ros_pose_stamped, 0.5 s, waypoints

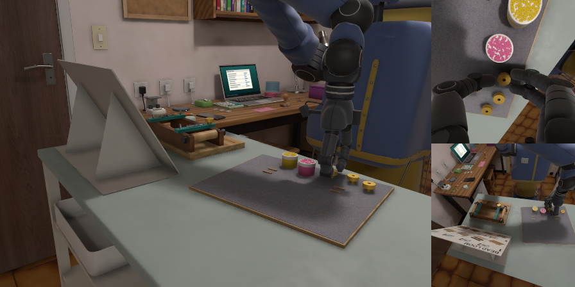R 586 194 22, -1 0 -100, -95 -31 0, 25, tips 0 -24 158, 15 22 160, -15 23 160. Base. Camera 1281 591 319, -62 -73 -29, -76 64 0
pose: {position: {x: 0.5862, y: 0.1939, z: 0.0218}, orientation: {x: 0.810, y: -0.586, z: -0.002, w: 0.002}}
gripper: {position: 0.0245}
thumb: {thumb_x: 0.0000, thumb_y: -0.0244, thumb_z: 0.1585}
index: {index_x: 0.0152, index_y: 0.0223, index_z: 0.1597}
middle: {middle_x: -0.0152, middle_y: 0.0229, middle_z: 0.1597}
base: {forward: 0.0000, left: 0.0000, turn_left: 0.000}

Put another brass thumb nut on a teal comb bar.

pose: {position: {x: 0.5863, y: 0.1939, z: 0.0220}, orientation: {x: 0.810, y: -0.586, z: -0.002, w: 0.001}}
gripper: {position: 0.0146}
thumb: {thumb_x: 0.0000, thumb_y: -0.0194, thumb_z: 0.1585}
index: {index_x: 0.0152, index_y: 0.0173, index_z: 0.1597}
middle: {middle_x: -0.0152, middle_y: 0.0179, middle_z: 0.1597}
